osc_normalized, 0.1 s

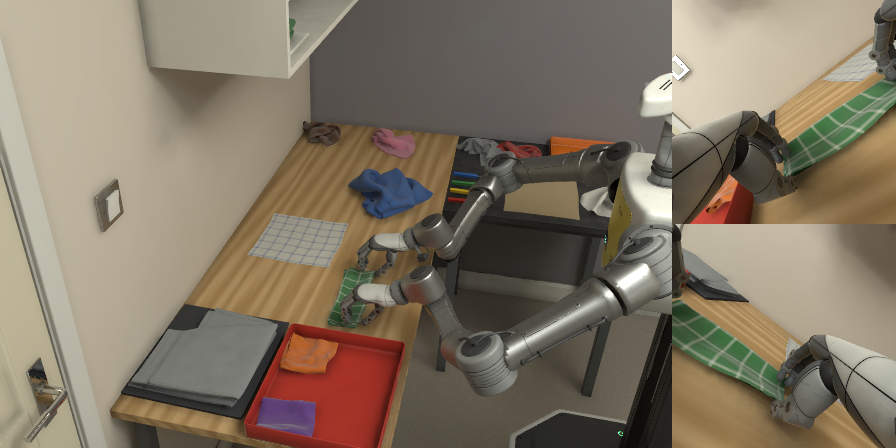R 735 -118 30, 36 0 -93, 93 1 36, 29, tips 15 28 134, 25 73 135, 7 73 135, -11 72 131. L 725 104 29, 35 0 -94, -94 -1 -35, 28, tips 15 -28 134, 24 -73 135, 6 -72 135, -11 -71 132. Base. Camera 428 1484 1195, 21 -82 -53, -97 -25 0

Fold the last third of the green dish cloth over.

[-0.005, 0.001, 0.000, 0.001, 0.040, 0.000, 0.46, 0.000, 0.000, 0.000, 0.000, 0.000, 0.000, 0.000, 0.000, 0.000, 0.000, 0.000, 0.000, -0.004, -0.002, -0.001, -0.006, 0.041, 0.000, 0.48, 0.000, 0.000, 0.000, 0.000, 0.000, 0.000, 0.000, 0.000, 0.000, 0.000, 0.000, 0.000, 0.000, 0.000, 0.000]
